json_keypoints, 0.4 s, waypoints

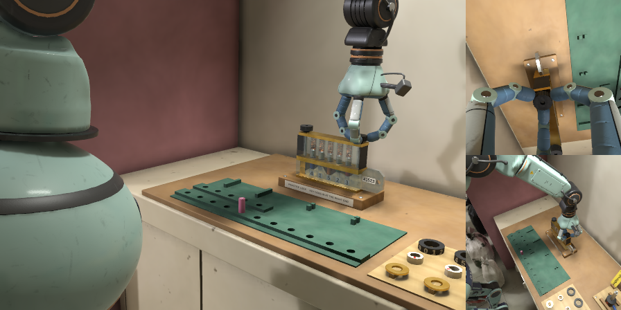R 556 -89 124, -1 1 -100, -75 66 1, 24, tips 0 -22 132, 18 9 133, -15 9 133. Base. Camera -265 -565 341, 68 68 -26, 71 -70 1
{"arm": {"points": [557.4, -89.4, 243.9, 572.9, -103.3, 123.6, 539.8, -74.2, 124.1], "thumb": [0.0, -21.9, 132.4], "index": [18.0, 9.5, 133.2], "middle": [-15.2, 9.4, 133.5]}, "base": [0.0, 0.0, 0.000]}

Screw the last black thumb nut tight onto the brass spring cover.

{"arm": {"points": [556.9, -89.2, 243.3, 555.8, -101.5, 123.3, 556.6, -77.0, 123.3], "thumb": [0.0, -0.8, 119.2], "index": [-8.3, -5.1, 110.3], "middle": [8.7, -4.9, 110.0]}, "base": [-0.4, 0.1, 0.000]}
